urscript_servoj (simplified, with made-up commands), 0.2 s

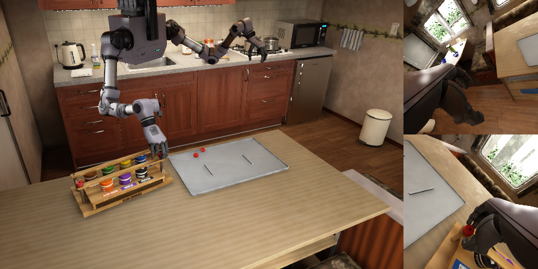R joints 10 25 101 13 -75 19, 528 -433 967, -1 -2 -100, 96 -27 0, 31, tips 15 23 124, 23 70 125, 5 69 125, -11 41 65, -27 38 59. L joints 34 44 109 45 -101 14, 539 459 1214, 0 0 -100, -100 -1 0, 66, tips 15 -6 125, 24 -88 125, 5 -87 126, -11 -40 66, -27 -38 59. Torso joints 789. Base. Camera 1322 -1231 1673, -51 72 -48, 81 58 1
right: servoj([0.1779, 0.4324, 1.7591, 0.2256, -1.3175, 0.3347])
right: rq_move(171)
right: set_thumb([0.015, 0.023, 0.124])
right: set_index([0.023, 0.070, 0.125])
right: set_middle([0.005, 0.069, 0.125])
right: set_ring([-0.011, 0.041, 0.065])
right: set_little([-0.027, 0.038, 0.059])
left: servoj([0.6020, 0.7739, 1.9090, 0.7841, -1.7694, 0.2426])
left: rq_move(79)
left: set_thumb([0.015, -0.006, 0.125])
left: set_index([0.024, -0.088, 0.125])
left: set_middle([0.005, -0.087, 0.126])
left: set_ring([-0.011, -0.040, 0.066])
left: set_little([-0.027, -0.038, 0.059])
set_torso([0.789])
set_base([0.000, 0.000, 0.0000])

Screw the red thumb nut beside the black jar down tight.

right: servoj([0.1796, 0.5918, 1.7291, 0.6827, -1.2393, -0.1248])
right: set_index([0.022, 0.070, 0.125])
right: set_ring([-0.012, 0.041, 0.065])
left: servoj([0.6032, 0.7721, 1.9085, 0.7813, -1.7712, 0.2409])
left: set_thumb([0.015, -0.006, 0.124])
left: set_index([0.025, -0.088, 0.125])
left: set_middle([0.005, -0.088, 0.125])
left: set_ring([-0.012, -0.040, 0.065])
